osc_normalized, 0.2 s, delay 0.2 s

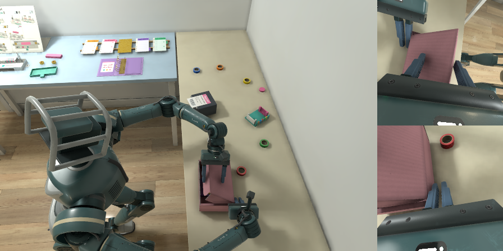R 616 -81 38, 4 74 -67, 100 -6 0, 8. L 512 -22 133, -9 -57 -82, -100 8 6, 66. Base. Camera 373 -520 1090, 5 64 -77, 100 -8 0

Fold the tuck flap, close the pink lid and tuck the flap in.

[0.000, 0.000, 0.000, 0.000, 0.000, 0.000, 0.83, -0.009, 0.000, -0.050, -0.006, -0.073, -0.002, -0.20, 0.000, 0.000, 0.000]
